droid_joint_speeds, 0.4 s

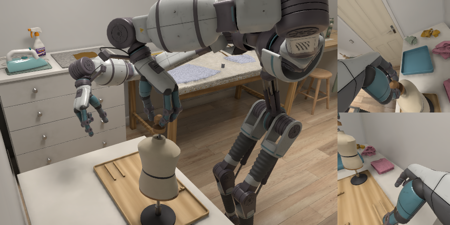R joints 74 27 -41 79 84 -76 -2, 788 -38 206, -35 35 -87, 70 71 0, 60, tips 21 3 153, 22 112 154, 9 55 93. L joints 147 37 -129 92 110 -114 166, 678 329 413, -2 2 -100, 58 -82 -3, 20, tips 22 -36 153, 34 -76 155, 9 -77 155. Torso joints 496. Camera 976 1015 833, -38 -79 -48, -91 42 3

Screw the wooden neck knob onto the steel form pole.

[0.00, 0.00, 0.00, 0.00, 0.00, 0.00, 0.00, 0.49, 0.000, 0.000, 0.000, 0.000, 0.000, 0.000, 0.000, 0.000, 0.000, -0.03, 0.00, -0.01, 0.01, -0.01, 0.00, 0.00, 0.95, 0.000, 0.000, 0.000, 0.000, 0.000, 0.000, 0.000, 0.000, 0.000, 0.000]
